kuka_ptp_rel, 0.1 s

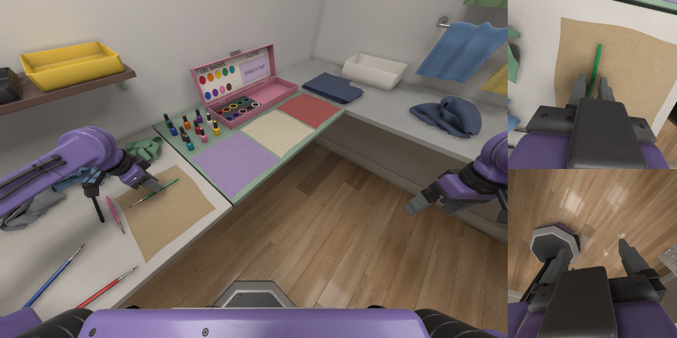R joints 110 106 89 122 -32 -139 70, 335 -469 75, 0 0 -100, 0 -100 0, 94. L joints 115 86 72 122 -53 -96 19, 443 320 35, 18 -18 -97, -72 -70 0, 26. Torso joints 556. Base. Head 0 50. Camera 127 0 488, 64 0 -77, 0 -100 0

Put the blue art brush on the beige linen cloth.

L: PTP_REL {A1 0.57, A2 -0.22, A3 0.24, A4 -0.23, A5 0.90, A6 -0.86, A7 0.47}
